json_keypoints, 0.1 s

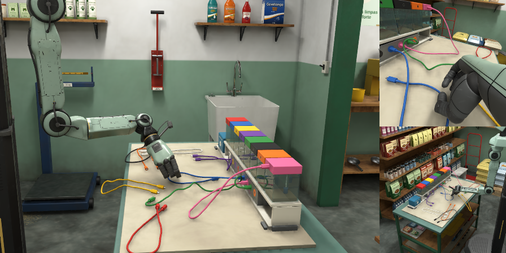R 523 -124 42, 45 -13 -88, -17 -98 6, 5, tips 22 39 129, 24 73 131, 8 52 90, -13 48 79. Base. Camera 31 -1440 595, 37 90 -24, 93 -37 2
{"arm": {"points": [468.3, -108.4, 147.7, 524.7, -111.4, 41.0, 520.6, -135.7, 42.4], "thumb": [22.1, 39.0, 128.5], "index": [24.0, 73.3, 130.6], "middle": [8.4, 52.4, 89.6], "ring": [-13.4, 48.1, 79.2]}, "base": [0.0, 0.0, 0.000]}

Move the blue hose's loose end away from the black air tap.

{"arm": {"points": [501.0, -128.3, 141.5, 555.4, -128.5, 33.8, 552.4, -153.1, 35.2], "thumb": [22.5, 38.8, 129.2], "index": [24.2, 73.3, 130.6], "middle": [8.3, 52.4, 89.7], "ring": [-13.4, 48.1, 79.3]}, "base": [0.1, 0.0, 0.000]}
